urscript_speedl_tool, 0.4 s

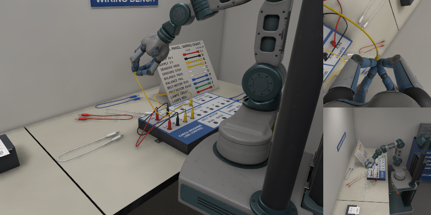R -91 248 913, -61 76 22, -46 -57 68, 4, tips 0 -14 154, 13 0 154, 0 9 153, -8 0 152. Base. Camera 1317, 0 41 91, 100 0 0

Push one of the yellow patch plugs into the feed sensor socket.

speedl(in_tool([-0.113, 0.007, -0.098, -0.09, 0.12, 1.09]), a=5)
rq_move(255)
set_thumb([0.000, 0.000, 0.000])
set_index([0.000, 0.000, 0.000])
set_middle([0.000, 0.000, 0.000])
set_ring([0.000, 0.000, 0.000])
set_base([0.000, 0.000, 0.000])
